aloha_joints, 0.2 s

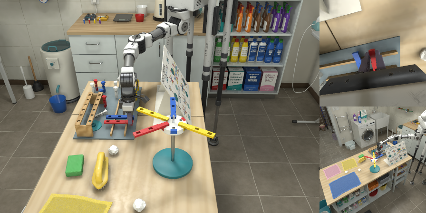R joints 9 87 -91 49 -91 87 -86, 899 182 909, 0 0 -100, 80 59 0, 17. Torso joints 688. Base. Camera 1670 973 1741, -65 -51 -57, -61 79 -1
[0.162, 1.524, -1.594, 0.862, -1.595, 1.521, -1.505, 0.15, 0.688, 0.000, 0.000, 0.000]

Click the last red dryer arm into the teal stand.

[0.168, 1.571, -1.574, 0.875, -1.572, 1.566, -1.499, 0.00, 0.688, 0.000, 0.000, 0.000]
